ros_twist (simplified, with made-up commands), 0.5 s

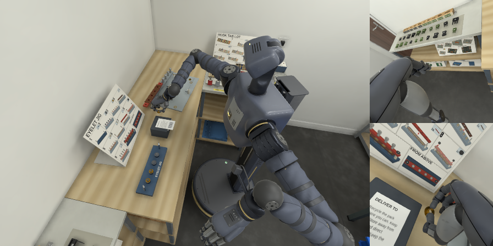R 475 -312 103, 0 0 -100, 92 -38 0, 3, tips 18 33 106, 18 58 108, 7 44 64, -10 42 57, -22 41 52. L 327 442 316, 0 0 -100, -97 -26 0, 96, tips 15 12 123, 21 -106 124, 4 -106 125, -13 -107 122, -28 -104 102. Base. Camera 475 560 990, -13 -64 -76, -98 17 2

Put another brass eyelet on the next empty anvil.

right_twist: {linear: {x: 0.044, y: 0.238, z: 0.000}, angular: {x: 0.01, y: 0.00, z: 0.18}}
right_gripper: {position: 0.000}
right_thumb: {thumb_x: 0.000, thumb_y: 0.000, thumb_z: 0.000}
right_index: {index_x: 0.000, index_y: 0.000, index_z: 0.000}
right_middle: {middle_x: 0.000, middle_y: 0.000, middle_z: 0.000}
right_ring: {ring_x: 0.000, ring_y: 0.000, ring_z: 0.000}
right_little: {little_x: 0.000, little_y: 0.000, little_z: 0.000}
left_twist: {linear: {x: 0.000, y: 0.000, z: 0.000}, angular: {x: 0.00, y: 0.00, z: 0.00}}
left_gripper: {position: 0.096}
left_thumb: {thumb_x: 0.000, thumb_y: 0.000, thumb_z: 0.000}
left_index: {index_x: 0.000, index_y: 0.000, index_z: 0.000}
left_middle: {middle_x: 0.000, middle_y: 0.000, middle_z: 0.000}
left_ring: {ring_x: 0.000, ring_y: 0.000, ring_z: 0.000}
left_little: {little_x: 0.000, little_y: 0.000, little_z: 0.000}
cmd_vel: {linear: {x: 0.000, y: 0.000}, angular: {z: 0.000}}
